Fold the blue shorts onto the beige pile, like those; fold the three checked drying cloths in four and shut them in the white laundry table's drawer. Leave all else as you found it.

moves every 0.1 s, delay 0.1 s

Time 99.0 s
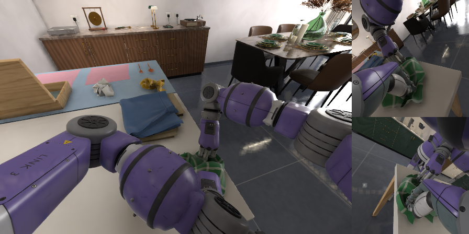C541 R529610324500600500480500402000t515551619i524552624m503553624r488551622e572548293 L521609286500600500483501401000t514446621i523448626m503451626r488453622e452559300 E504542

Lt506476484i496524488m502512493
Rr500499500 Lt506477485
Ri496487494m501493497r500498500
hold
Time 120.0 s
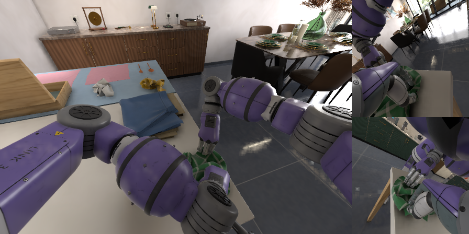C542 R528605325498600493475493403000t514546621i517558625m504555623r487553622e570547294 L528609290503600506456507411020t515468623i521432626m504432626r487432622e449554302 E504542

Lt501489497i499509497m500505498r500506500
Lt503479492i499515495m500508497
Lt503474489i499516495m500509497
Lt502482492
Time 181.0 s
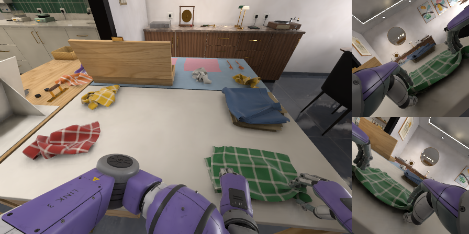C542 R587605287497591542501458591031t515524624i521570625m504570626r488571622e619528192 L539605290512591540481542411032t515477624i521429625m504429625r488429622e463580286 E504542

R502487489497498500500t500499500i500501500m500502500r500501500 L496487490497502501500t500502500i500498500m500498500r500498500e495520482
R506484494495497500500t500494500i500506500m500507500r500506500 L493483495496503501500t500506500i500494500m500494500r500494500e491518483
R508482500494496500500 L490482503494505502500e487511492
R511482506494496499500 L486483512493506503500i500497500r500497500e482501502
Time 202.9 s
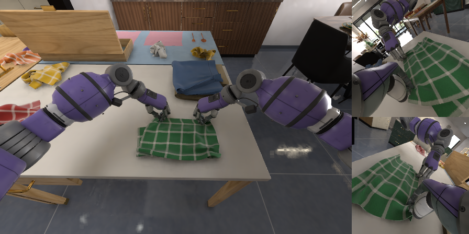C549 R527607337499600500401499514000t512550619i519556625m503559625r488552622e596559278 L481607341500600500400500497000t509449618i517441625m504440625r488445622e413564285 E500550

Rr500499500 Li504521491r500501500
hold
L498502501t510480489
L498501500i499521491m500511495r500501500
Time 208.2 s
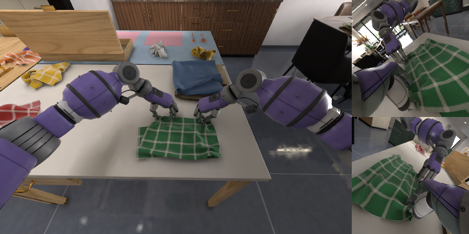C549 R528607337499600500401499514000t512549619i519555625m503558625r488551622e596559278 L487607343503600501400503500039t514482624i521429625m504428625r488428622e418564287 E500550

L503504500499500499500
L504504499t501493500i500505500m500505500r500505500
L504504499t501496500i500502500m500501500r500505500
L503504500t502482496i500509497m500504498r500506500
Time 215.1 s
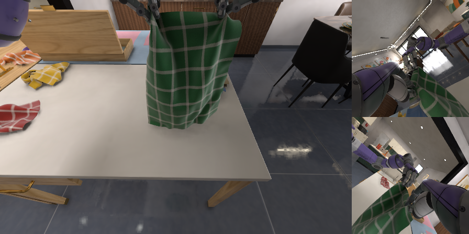C550 R524518339457587524414452518000t513549620i523553625m504557625r488550622e602533281 L486518339544587522413547484000t518461624i522446627m505451625r488453622e406538290 E500550

hold
hold
hold
hold
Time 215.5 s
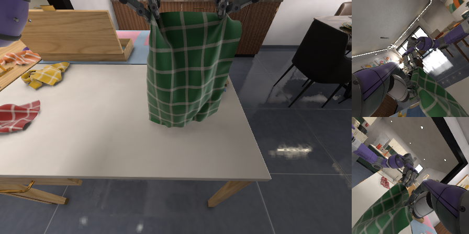C550 R524518339457587524414452518000t513549620i523553625m504557625r488550622e602533281 L486518339544587522413547485000t518461624i522446627m505451625r488453622e406538290 E500550

hold
hold
hold
hold
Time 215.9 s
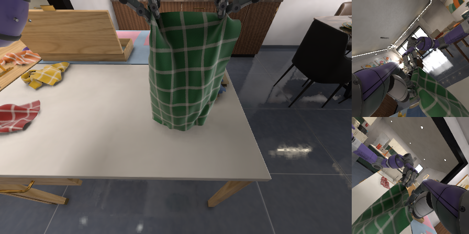C550 R524518339457587524414452518000t513549620i523553625m504557625r488550622e602533281 L486518339544587522413547485000t518461624i522446627m505451625r488453622e406538290 E500550

hold
hold
hold
hold
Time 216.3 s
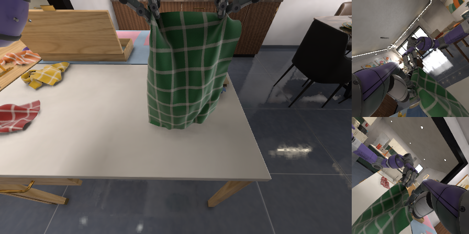C550 R524518339457587524414452518000t513549620i523553625m504557625r488550622e602533281 L486518339544587522413547485000t518461624i522446627m505451625r488453622e406538290 E500550

hold
hold
hold
hold
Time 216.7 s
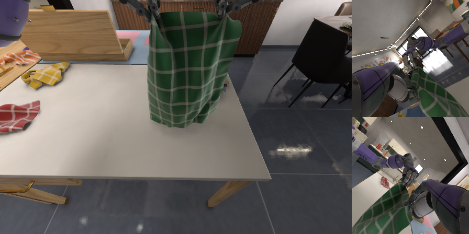C550 R524518339457587524414452518000t513549620i523553625m504557625r488550622e602533281 L486518339544587522413547485000t518461624i522446627m505451625r488453622e406538290 E500550

hold
hold
hold
hold
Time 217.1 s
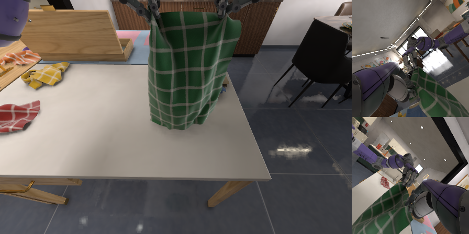C550 R524518339457587524414452518000t513549620i523553625m504557625r488550622e602533281 L486518339544587522413547485000t518461624i522446627m505451625r488453622e406538290 E500550

hold
hold
hold
hold
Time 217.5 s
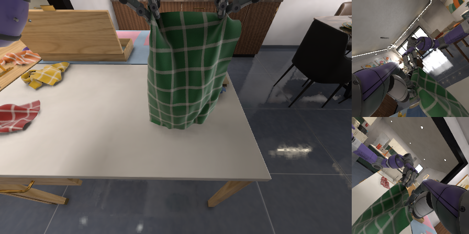C550 R524518339457587524414452518000t513549620i523553625m504557625r488550622e602533281 L486518339544587522413547485000t518461624i522446627m505451625r488453622e406538290 E500550

hold
hold
hold
hold
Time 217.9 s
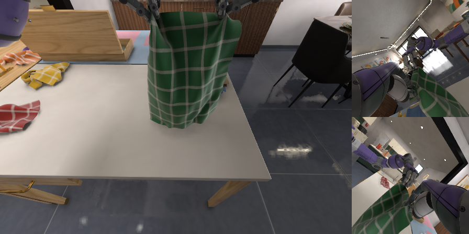C550 R524518339457587524414452518000t513549620i523553625m504557625r488550622e602533281 L486518339544587522413547485000t518461624i522446627m505451625r488453622e406538290 E500550

hold
hold
hold
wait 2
R500500502500502500500 L500500503500498500500
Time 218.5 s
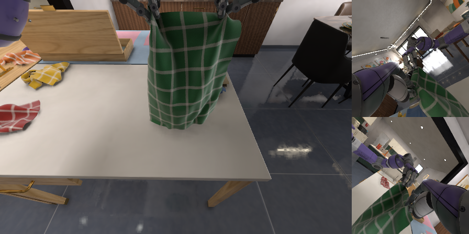C550 R524518339457587524414452518000t513549620i523553625m504557625r488550622e602533281 L486518339544587522413547485000t518461624i522446627m505451625r488453622e406538290 E500550

R500500505500504500500 L500500505500496500500e498496499
R500500509500507500500 L500500508500493501500e496494498
R500499510500509500500 L500499511501491500500
R501499512500511500500 L500500512500488500500
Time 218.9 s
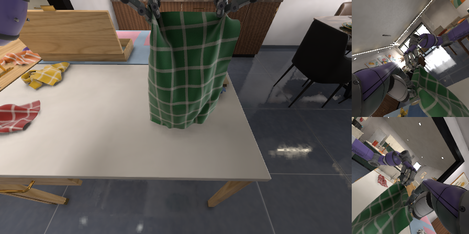C549 R524518342459587526415453524000t514549620i523553625m504557625r488550622e602533281 L486518342541588524414546478000t518461624i522446627m505451625r488453622e405536289 E500550

R501499513500512500500 L500499513500486500500
R500501513500513499500 L500500512500486501500
R500500511500513499500 L499500511500486501500
R500499509499513499500t506524486 L499500509500486501500
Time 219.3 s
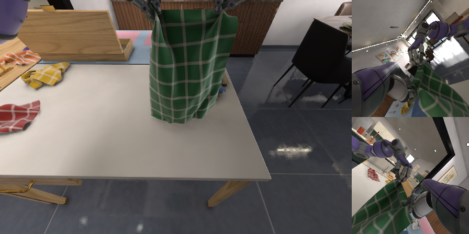C550 R525518347465588533420453538000t514549620i523553625m504557625r488550622e602531281 L486518347536588532419546463000t517461624i522446627m505450625r488453622e405535289 E500550

R501500507499513499500 L499500507500486501500
R502505501498510498500 L499505501498490503500
R503511494497505497500 L498511494497494503500m500513493
R502516488496502496500 L498516488496498503500
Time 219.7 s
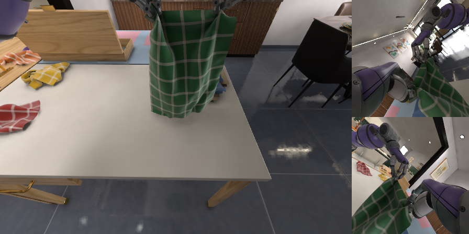C550 R525519349471589535426456551000t514550620i523553625m504558626r488550622e602529281 L485519349528589535425543450000t517461624i522446627m505448626r488453622e405533289 E500550

R502519485496501497500 L498519485496500503500
R502520484497500498500m500486493 L498519484496500503500t504464480
R503519483497499498500 L498519483497500502500
R502519483496499498500m500485493 L498519483496501502500
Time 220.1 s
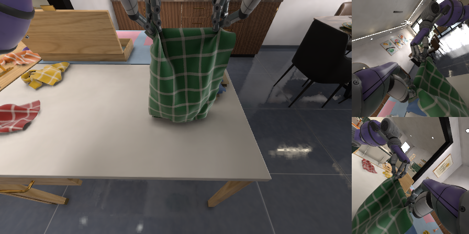C550 R525527342474591531425461553000t513551619i523553625m504559627r488550622e605531278 L485527342525592531424538447000t516461624i522446627m501448627r488453622e402535287 E500550

R502518482496499497500 L497519483496501502500
R502519482496499497500e508501489 L497518483496502503500
R503518482496498498500e509501488 L498519481496502503500i496528486
R502518482496497498500t507518490 L498518481496503503500
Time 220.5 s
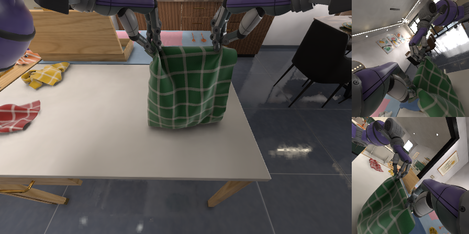C550 R525534335476594526422466553000t511555617i522550624m503561627r488550622e608533274 L485534335523594526422534448000t516461624i522446627m501448627r488453622e399538284 E500550

R502519481496497498500 L498519482496503502500
R502518481497496497500i497485492 L497517482497503502500
R502518481497496497500 L498518481497504503500
R502518481496496498500r500499500 L498517481496505503500
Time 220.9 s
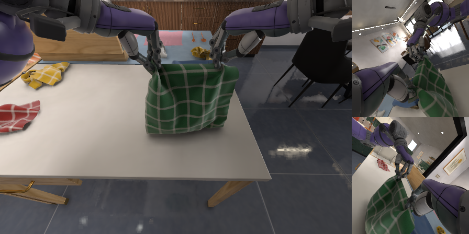C550 R525541327478595521419470550000t511556617i522549623m503561628r488550622e611534270 L485541327522595521419530450000t516461624i522446627m501448627r488453622e396541281 E500550

R502517481496496498500t508517489m502482492 L498518481496504502500
R501517481496495498500 L498517481496504502500e493503491
R501517481496495497500 L499517481497505502500e493502491
R501518481497495497500 L499517481497505502500
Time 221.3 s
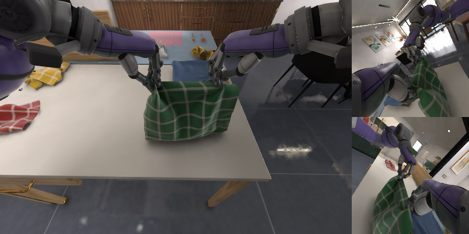C550 R525548319479597515415474546000t512557617i522549624m505561628r488549622e614536266 L485548319521597514415525454000t516461624i522446627m501448627r488453622e394543278 E500550

R501518480497495498500 L499518481496505502500
R501517480496495498500 L499517481496505502500
R501517481496495498500 L499517481496505502500
R501517481496495498500 L499517481496505503500
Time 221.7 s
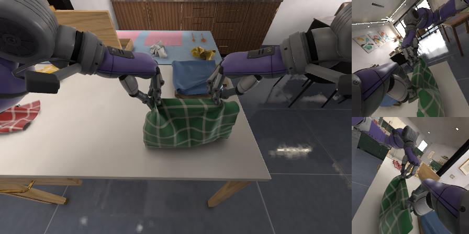C549 R525556311481598509411479541000t512557617i522549623m505561628r488549622e616537262 L485556311519598509411521459000t516461624i522446627m501449626r488453622e391545274 E500550

R501517480496495498500 L499517480496505502500
R501517480496494498500 L499517480496505502500
R501518480496494498500 L499517480497506502500
R501517481496494498500 L499517481497506502500
